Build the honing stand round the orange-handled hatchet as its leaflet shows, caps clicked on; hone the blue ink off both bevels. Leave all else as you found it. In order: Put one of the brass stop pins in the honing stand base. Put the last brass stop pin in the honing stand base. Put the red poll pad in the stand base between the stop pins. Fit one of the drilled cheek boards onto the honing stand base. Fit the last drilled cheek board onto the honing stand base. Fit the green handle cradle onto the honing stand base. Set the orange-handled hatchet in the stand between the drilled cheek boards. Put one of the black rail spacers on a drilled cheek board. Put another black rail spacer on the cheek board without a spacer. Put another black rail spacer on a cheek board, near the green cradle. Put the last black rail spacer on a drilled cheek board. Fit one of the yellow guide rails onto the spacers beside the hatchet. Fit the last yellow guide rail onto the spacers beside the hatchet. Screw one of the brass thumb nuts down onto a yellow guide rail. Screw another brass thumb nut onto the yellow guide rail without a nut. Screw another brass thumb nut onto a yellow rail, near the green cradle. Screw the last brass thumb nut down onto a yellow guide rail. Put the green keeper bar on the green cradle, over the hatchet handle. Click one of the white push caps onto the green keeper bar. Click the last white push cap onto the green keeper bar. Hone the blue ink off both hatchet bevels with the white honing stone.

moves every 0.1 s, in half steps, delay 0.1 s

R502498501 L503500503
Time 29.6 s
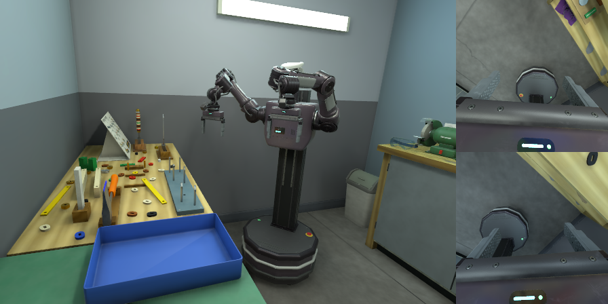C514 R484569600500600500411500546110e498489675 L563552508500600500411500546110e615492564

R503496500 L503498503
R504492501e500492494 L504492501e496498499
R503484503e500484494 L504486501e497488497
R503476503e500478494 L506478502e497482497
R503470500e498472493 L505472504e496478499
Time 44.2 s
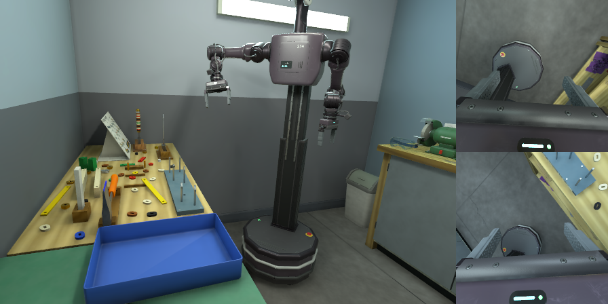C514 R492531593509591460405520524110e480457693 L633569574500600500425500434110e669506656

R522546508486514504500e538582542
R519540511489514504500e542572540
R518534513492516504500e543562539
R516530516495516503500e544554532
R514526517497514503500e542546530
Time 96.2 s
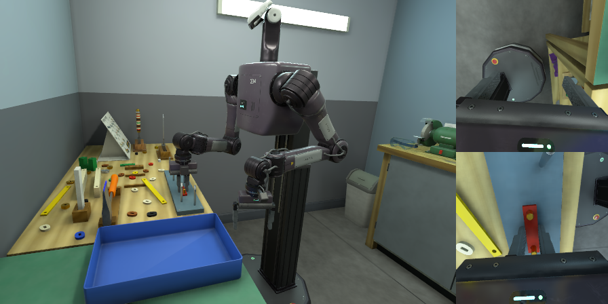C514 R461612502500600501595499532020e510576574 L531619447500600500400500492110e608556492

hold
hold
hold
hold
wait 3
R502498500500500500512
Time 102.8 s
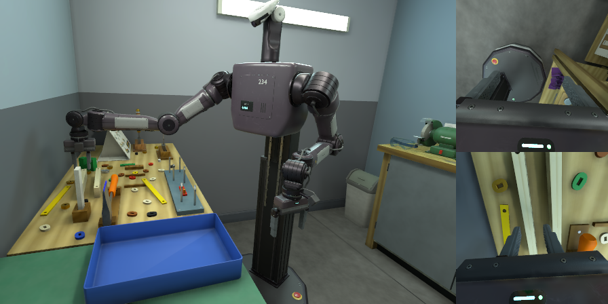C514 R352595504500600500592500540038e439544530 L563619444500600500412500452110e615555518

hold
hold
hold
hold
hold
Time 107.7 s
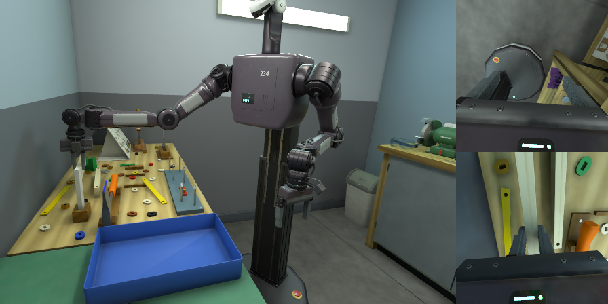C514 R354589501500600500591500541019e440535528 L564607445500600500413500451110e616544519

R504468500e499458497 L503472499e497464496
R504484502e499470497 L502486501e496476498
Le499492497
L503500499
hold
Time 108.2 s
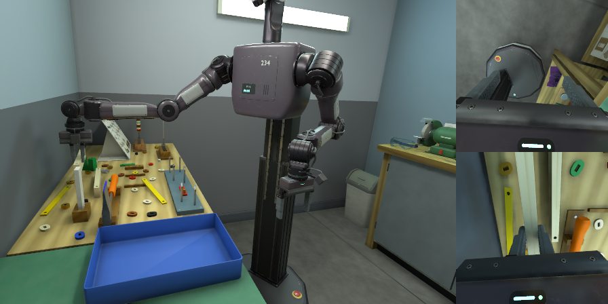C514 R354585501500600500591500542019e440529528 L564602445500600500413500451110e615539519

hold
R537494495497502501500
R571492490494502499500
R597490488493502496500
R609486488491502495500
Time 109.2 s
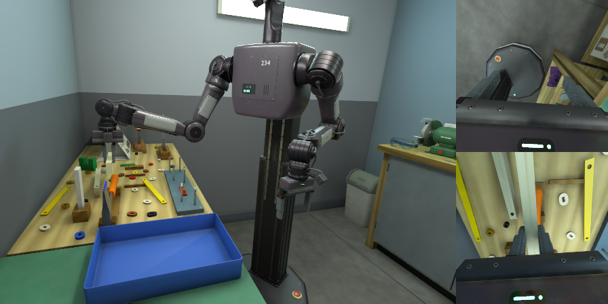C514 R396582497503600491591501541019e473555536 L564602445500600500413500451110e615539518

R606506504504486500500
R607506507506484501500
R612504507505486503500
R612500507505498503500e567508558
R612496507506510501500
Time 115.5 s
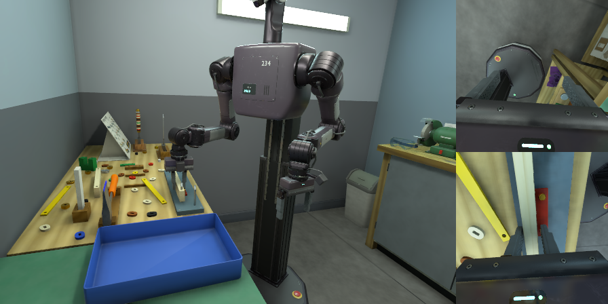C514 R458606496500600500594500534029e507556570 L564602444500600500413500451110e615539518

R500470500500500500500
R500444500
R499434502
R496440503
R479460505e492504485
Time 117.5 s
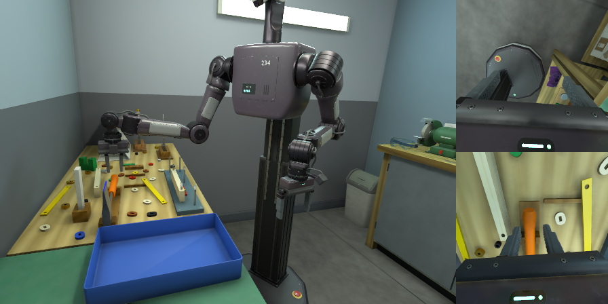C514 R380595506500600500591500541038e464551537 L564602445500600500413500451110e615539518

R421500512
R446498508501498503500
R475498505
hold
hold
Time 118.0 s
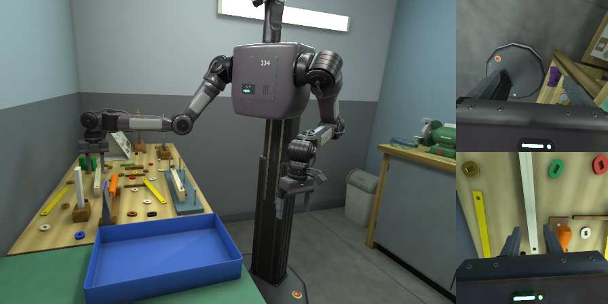C514 R367595508501600500591499542038e454544534 L564602445500600500413500451110e615539519

hold
hold
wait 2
R504498500
hold
hold
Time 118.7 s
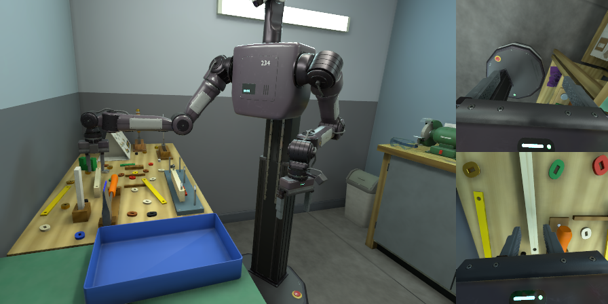C514 R368595508500600500591500542038e454544534 L564602445500600500413500451110e615539519

hold
R504524497
R502548496
R504550497
R503538499
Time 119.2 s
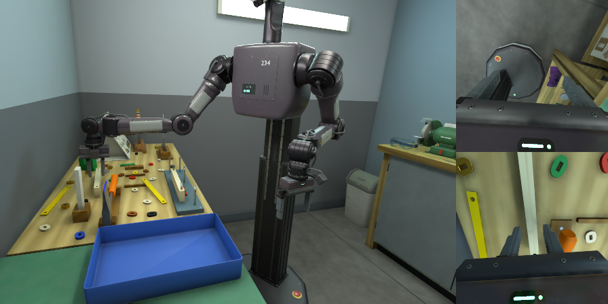C514 R368604507500600500591500542038e454544533 L564602445500600500413500451110e615539519

R503532499
R502526501
R502514501
hold
hold
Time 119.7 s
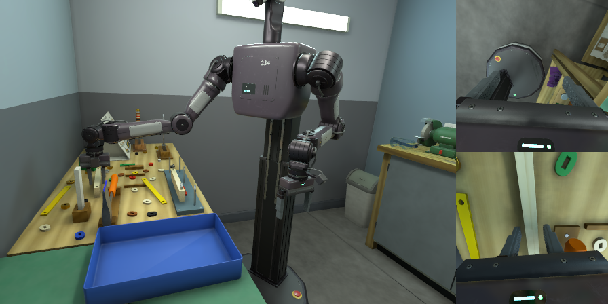C514 R368610507500600500591500542038e454543532 L564602445500600500413500451110e615539519

R504496500500500500462
R504498500
hold
hold
hold
hold
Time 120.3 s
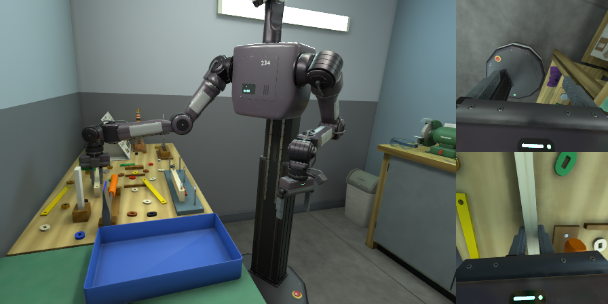C514 R368610507500600500591500542019e454544532 L564602445500600500413500451110e615539519

hold
hold
hold
R502496501
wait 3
R502468501
R502440501
R504422500499498502500
R506418501500496500500
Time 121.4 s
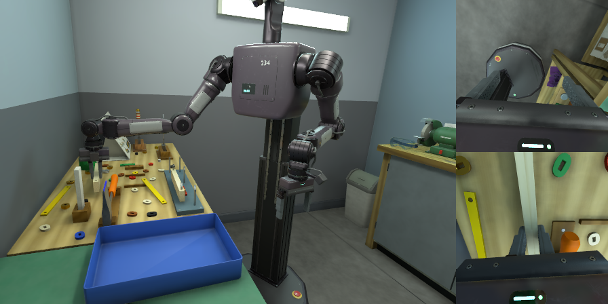C514 R368599507499600500591501542019e455544533 L564602445500600500413500451110e615539519

R513426500
R525442500500496500500
R549466501500494500500
R572482502501494498500
R589492502501496498500
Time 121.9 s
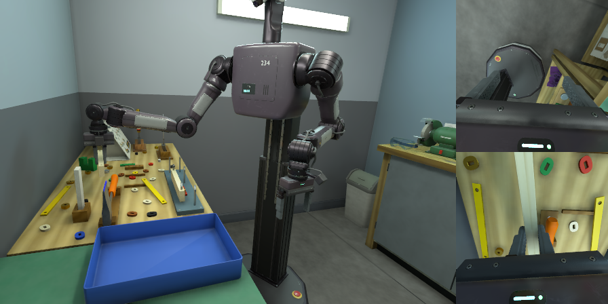C514 R378586507500600500588500547019e461549537 L564602445500600500413500451110e615539519

R599496501500496500500e576540523
R604502501500494500500
R603506503501494498500
R598514502501494498500
R592522501
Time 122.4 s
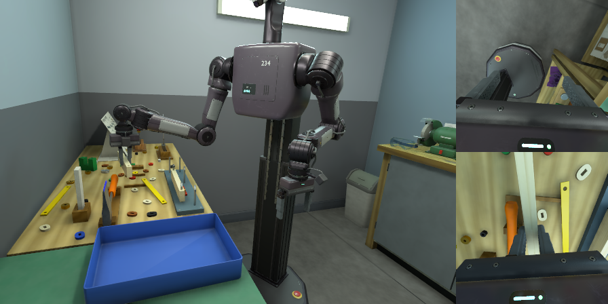C514 R405588508500600500586500551019e483558545 L564602445500600500413500451110e615539518

R574522501500496500500
R552518500
R527510501
R509502500
hold
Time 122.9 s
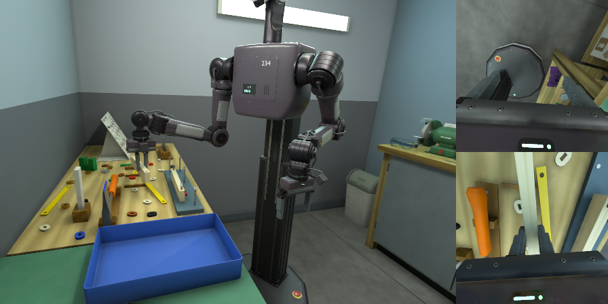C514 R416592508500600500585500552019e493559550 L564602445500600500413500451110e615539518

hold
hold
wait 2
R502500501
hold
hold
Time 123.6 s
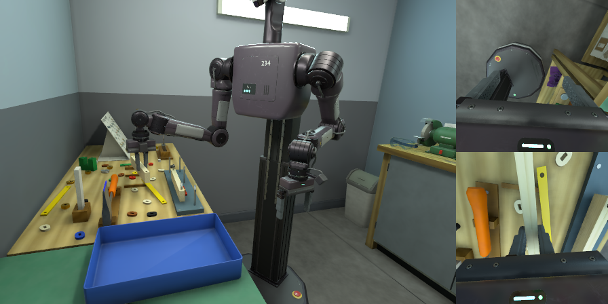C514 R416592508500600500585500552019e493559550 L564602445500600500413500451110e615539518

hold
B501503497
B506514487
B513528475
B519540464
B523547457
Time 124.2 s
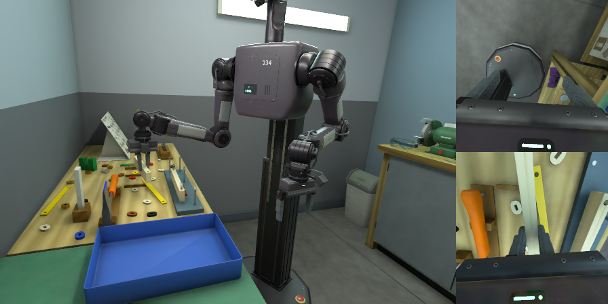C514 R420592507500600499589500547019e500559543 L563602434500600500410500457110e619539504

B524549454
B523546457
B519539463
B513528473
B506514486
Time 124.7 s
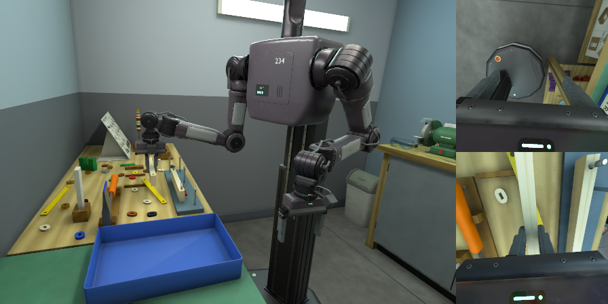C514 R429592502500600500594500533019e513560527 L559603408500600501404500471110e626539470

hold
hold
hold
R501498498
hold
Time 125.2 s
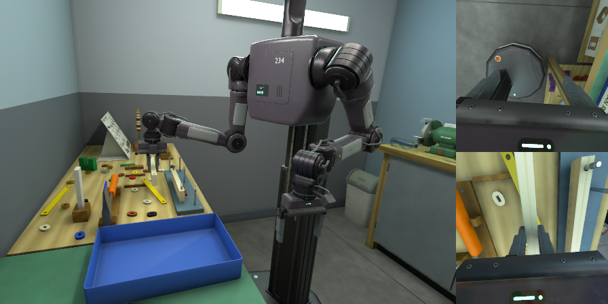C514 R429592504500600500595500532019e513559527 L559602409500600500404500471110e625539469

hold
hold
hold
hold
R505496504
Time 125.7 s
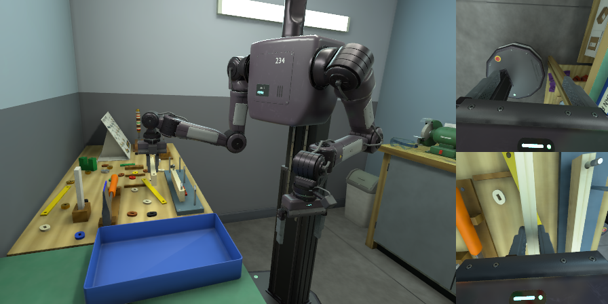C514 R429592503500600500595500532019e513559527 L559602409500600500404500471110e626539469

R525484513
R549470526
R571460536
R585458538
R597466524501498498500
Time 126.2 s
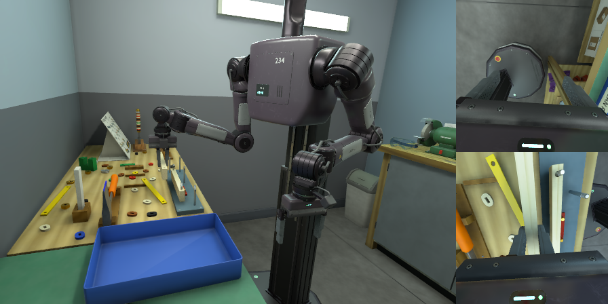C514 R444584510499600500595501532019e526559532 L559602409500600500404500471110e626539469

R601480502
R601490478
R594496457
R581498439
R567500429
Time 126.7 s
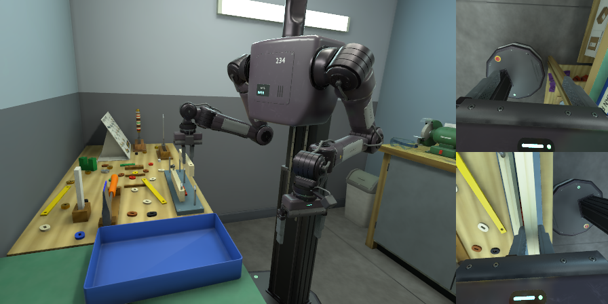C514 R469581503500600500594500533019e545551544 L559602408500600500404500471110e625539469

R550500437
R534500451
R518500474e493502502
R506500491500498500500
hold
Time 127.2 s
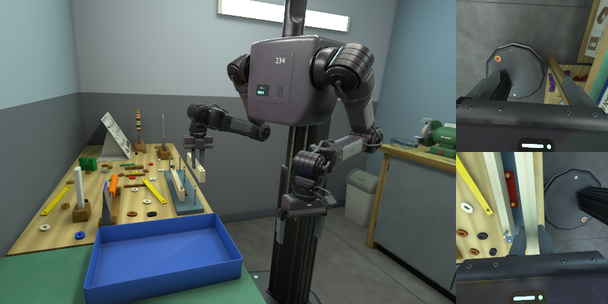C514 R477581492500600500594500533019e543551549 L559602408500600500404500471110e625539469

hold
hold
hold
R498500499
hold
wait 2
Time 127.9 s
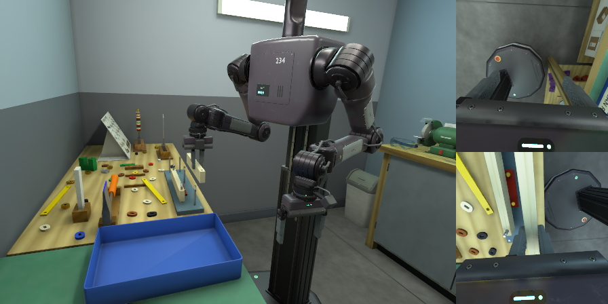C514 R477582492500600500594500534019e542551549 L559602408500600500404500471110e625539469

R499500502
R494502500
R490502497
R491502495500502500500
R492502498
R492502498
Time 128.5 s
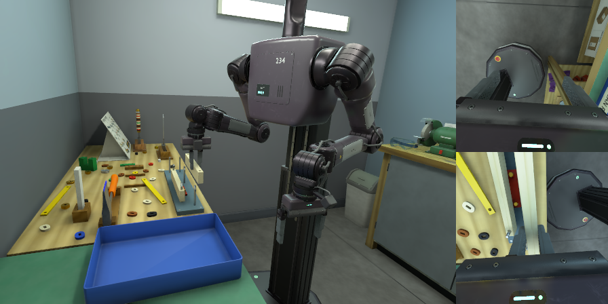C514 R475583491501600500594499533019e541552547 L559602408500600500404500471110e625539469

R492502498
R490504497
R490504497
R492502498
R494504500
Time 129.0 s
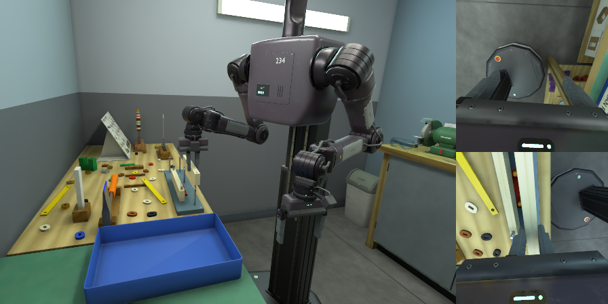C514 R472584490501600500594499533019e539553545 L559602408500600500404500471110e625539469

R496508501
R500508500499500502500
R504508501499502504500
R506508502498502506500
R508508502498500508500
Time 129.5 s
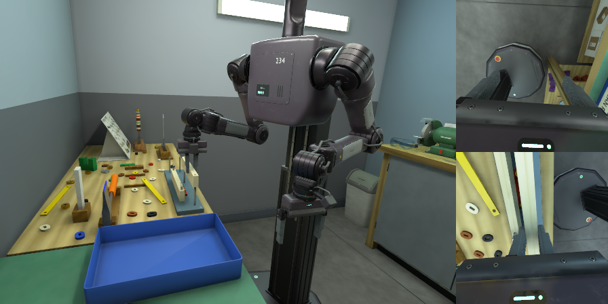C514 R471586490499600500594502533019e540552547 L559602408500600500404500471110e625539469

R507508504496502505500
R505508504
R506510502
R506512502
R503512503503502497500
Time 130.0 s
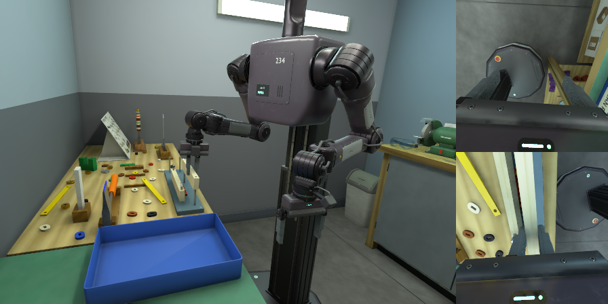C514 R472589490494600498594506533019e542551549 L559602408500600500404500471110e625539469

R501510502504502493500
R500508500503502490500
R500506500502500492500
R500502500501500496500
R500500500
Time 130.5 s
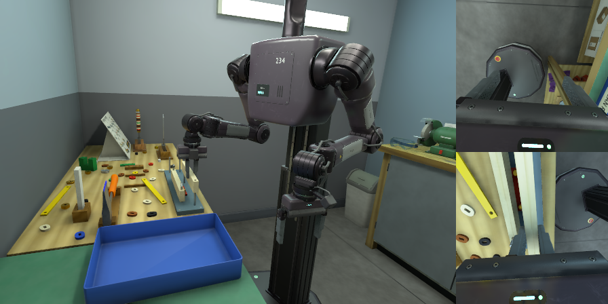C514 R471591490500600500594500533019e541553545 L559602408500600500404500471110e625539469

hold
hold
R501522502
R501544502
R502552501
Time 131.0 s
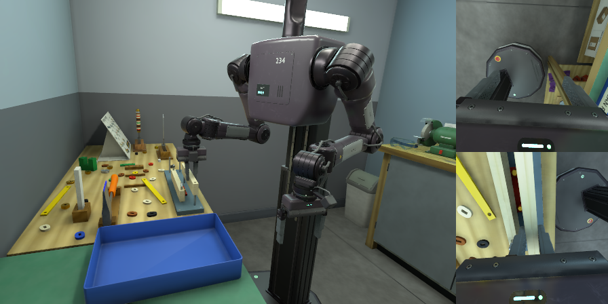C514 R471596490501600500594499533019e542552545 L559602408500600500404500471110e625539469

R502550501
R502538501
R502526501500500500510
hold
R501502502
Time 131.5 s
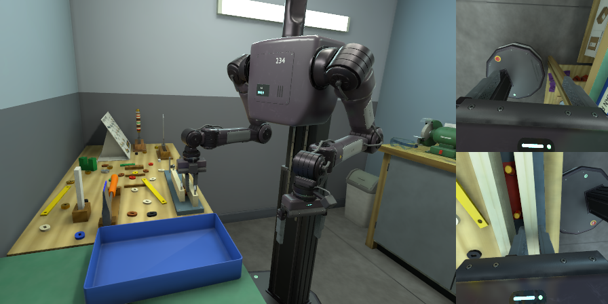C514 R471605490500600500594500533019e543552545 L559602408500600500404500471110e625539469

hold
hold
R500500500
R500494500
R500470500
